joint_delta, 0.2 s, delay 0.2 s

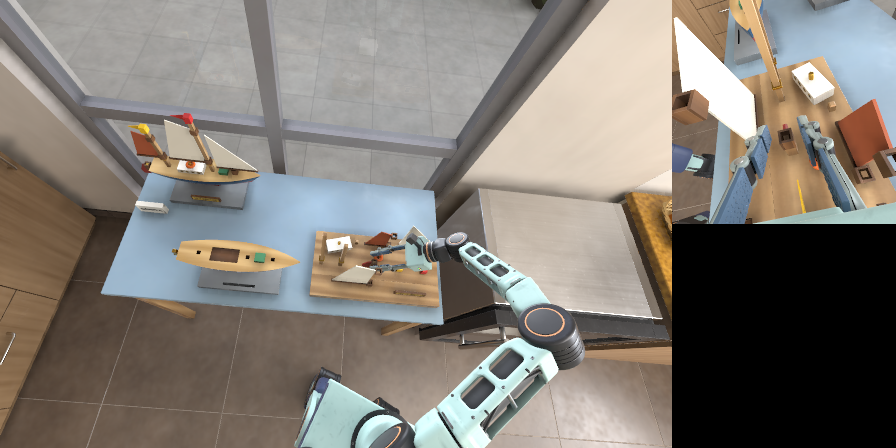R joints 29 72 41 86 3 53 60, 494 176 83, -29 68 -67, 92 39 0, 41. Torso joints 441. Base. Camera 102 232 1076, 41 12 -91, 45 -89 8

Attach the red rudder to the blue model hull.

R504511508499485494508500 T501 B500500500
